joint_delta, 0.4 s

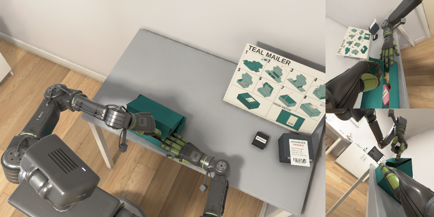R joints 24 38 -26 79 120 -76 -93, 439 -154 799, 7 63 -77, -6 78 63, 28, tips 55 104 75, 26 141 100, 4 152 103, -18 144 98, -40 124 83. L joints 72 22 -70 120 51 -88 29, 415 -17 942, 18 18 -97, -58 82 5, 0, tips 33 -78 95, 31 -108 123, 5 -40 64, -10 -38 59, -22 -37 55. Torso joints 375. Base. Camera -33 -336 2136, 42 23 -88, 50 -87 1

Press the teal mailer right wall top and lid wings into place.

R501500493495491501507499t501500500i501503496m501498502r500498503l502492509 L495499493474494514483500t500500501i498500500m500500500r500500500l500500500 B500500500
